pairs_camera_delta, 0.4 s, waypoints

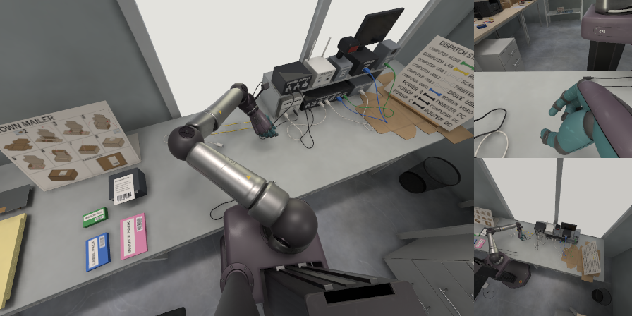R 175 -125 789, 66 26 71, 19 86 -48, 12, tips 15 28 124, 15 66 125, 7 44 74, -10 40 66, -21 39 60. Base. Head -6 61. Camera 750, 0 -49 -87

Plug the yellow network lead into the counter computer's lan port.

position x=+0 y=+0 z=+0 rotation rx=+0.0 ry=-0.1 rz=+0.0 grip=-1 thumb thumb_x=+0 thumb_y=-1 thumb_z=+0 index index_x=+0 index_y=-1 index_z=+0 middle middle_x=+0 middle_y=-1 middle_z=-1 ring ring_x=+0 ring_y=+0 ring_z=+0 little little_x=+0 little_y=+0 little_z=+0 | base forward=+45 left=+43 turn_left=-0.1
